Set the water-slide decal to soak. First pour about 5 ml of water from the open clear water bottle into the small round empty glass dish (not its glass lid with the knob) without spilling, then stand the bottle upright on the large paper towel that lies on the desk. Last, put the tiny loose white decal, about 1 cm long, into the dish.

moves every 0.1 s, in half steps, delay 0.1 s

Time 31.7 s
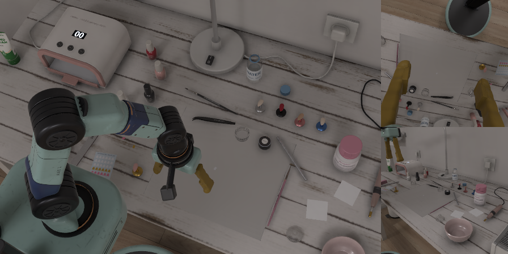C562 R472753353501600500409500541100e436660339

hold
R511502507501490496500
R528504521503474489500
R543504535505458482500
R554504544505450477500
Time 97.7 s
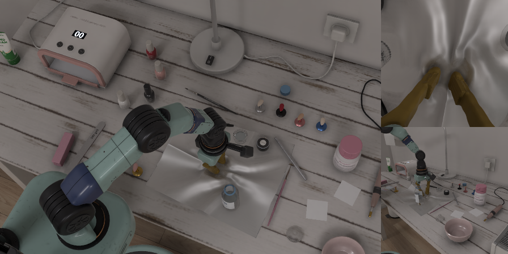C562 R487811384501600500448501415015e459716363

hold
hold
hold
R500502500
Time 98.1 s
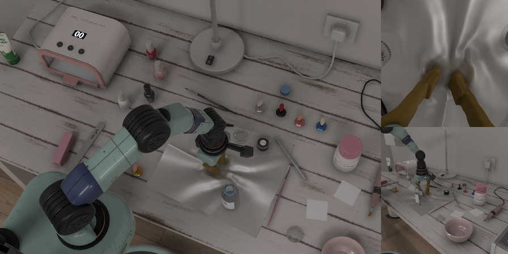C562 R487811384501600500448501415015e459716363

R500498500
R500492500
R500486500
R501484502
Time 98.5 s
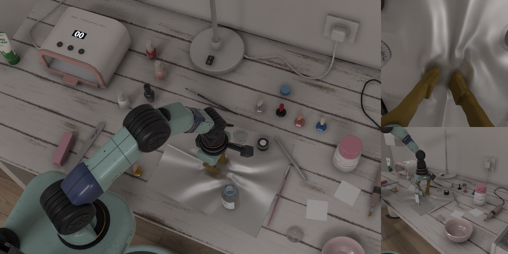C562 R487810385500600500448500415016e458715363

R503484503
R504484505
R504486507
R504490507
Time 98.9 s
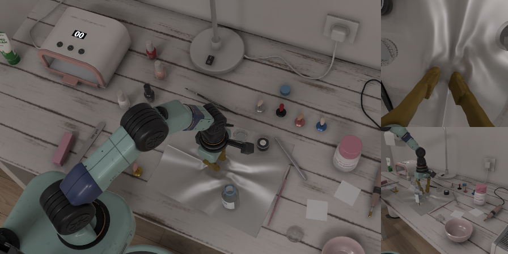C562 R488807385500600500448500415016e458713363

R504492507
hold
hold
hold
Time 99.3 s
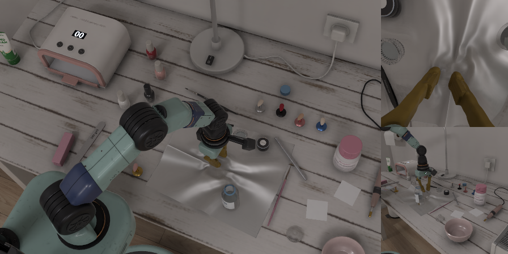C562 R488805386500600500448500415016e457713363

R500502500500500500496
R500504500
R502508499
R503510501
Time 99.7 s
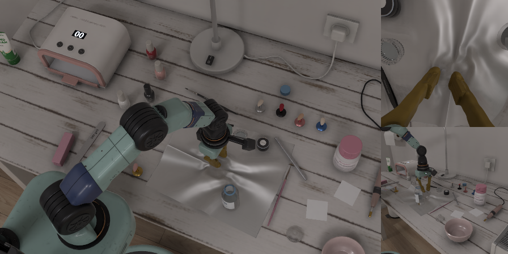C562 R488806386500600500448500415016e458713363

R501510502
R500510500
R500508500
R503508501
